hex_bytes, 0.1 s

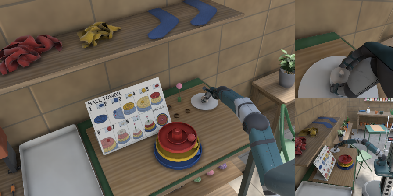R 275 1010 1216, -49 83 27, 49 0 87, 36, tips 15 18 124, 20 69 125, 4 69 125. Base. Camera 1050, -5 63 78, 100 9 0

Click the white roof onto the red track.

86E76A7628028097DFC76800800800800800800800800800800800800
